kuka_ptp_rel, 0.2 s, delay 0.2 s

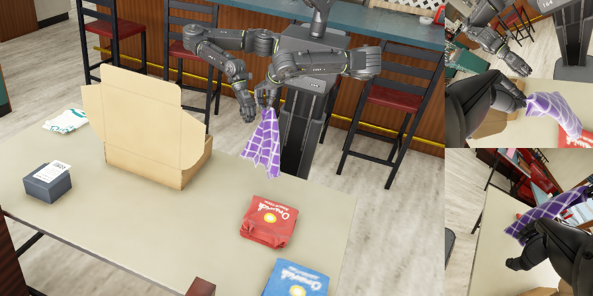R joints 84 77 -93 144 74 -49 12, 351 -158 232, 0 0 -100, 53 85 0, 45, tips 13 11 105, 17 68 106, 4 68 105, -10 69 102, -23 70 91. L joints 115 7 -108 67 146 -81 -79, 490 -46 381, 11 12 -99, 65 74 16, 0, tips 11 -31 105, 17 -41 105, 2 -42 106, -10 -38 102, -23 -40 92. Torso joints 787. Base. Camera 1671 240 1031, -77 -28 -58, -40 91 9

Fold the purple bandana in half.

R: PTP_REL {A1 0.10, A2 -0.04, A3 0.07, A4 0.02, A5 0.11, A6 -0.10, A7 0.05}
R: GRIP(44.9)
L: PTP_REL {A1 0.47, A2 -5.12, A3 -2.57, A4 -2.78, A5 -0.16, A6 0.30, A7 -2.78}
